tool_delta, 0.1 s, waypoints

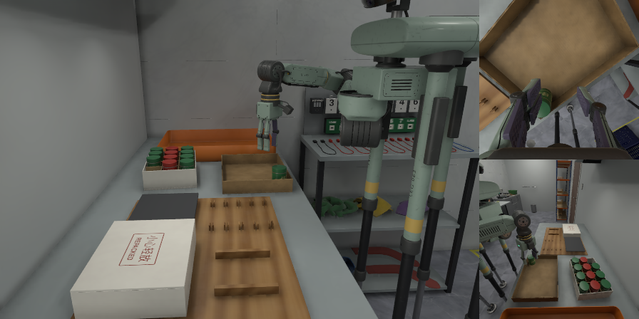R 101 305 1163, 0 100 1, 61 -1 79, 57. Base. Camera 440, 0 30 95, 100 1 0

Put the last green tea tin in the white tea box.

R483513500501499501500 B500500500
